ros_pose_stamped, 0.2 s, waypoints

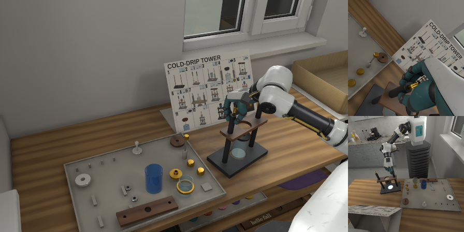R 457 -399 223, 4 -2 -100, 100 -9 4, 12, tips 14 33 124, 24 60 125, 6 60 125, -10 43 56, -22 42 51. Base. Camera 26 316 825, 57 -57 -60, -69 -72 4
pose: {position: {x: 0.4569, y: -0.3986, z: 0.2231}, orientation: {x: 0.738, y: 0.674, z: 0.010, w: 0.019}}
gripper: {position: 0.0120}
thumb: {thumb_x: 0.0143, thumb_y: 0.0330, thumb_z: 0.1240}
index: {index_x: 0.0236, index_y: 0.0600, index_z: 0.1251}
middle: {middle_x: 0.0062, middle_y: 0.0600, middle_z: 0.1249}
ring: {ring_x: -0.0102, ring_y: 0.0427, ring_z: 0.0559}
little: {little_x: -0.0221, little_y: 0.0422, little_z: 0.0509}
base: {forward: 0.0000, left: 0.0000, turn_left: 0.000}

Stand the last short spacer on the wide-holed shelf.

pose: {position: {x: 0.4572, y: -0.3988, z: 0.2246}, orientation: {x: 0.738, y: 0.674, z: 0.009, w: 0.019}}
gripper: {position: 0.0142}
thumb: {thumb_x: 0.0143, thumb_y: 0.0310, thumb_z: 0.1240}
index: {index_x: 0.0236, index_y: 0.0620, index_z: 0.1251}
middle: {middle_x: 0.0061, middle_y: 0.0620, middle_z: 0.1249}
ring: {ring_x: -0.0106, ring_y: 0.0422, ring_z: 0.0557}
little: {little_x: -0.0216, little_y: 0.0417, little_z: 0.0512}
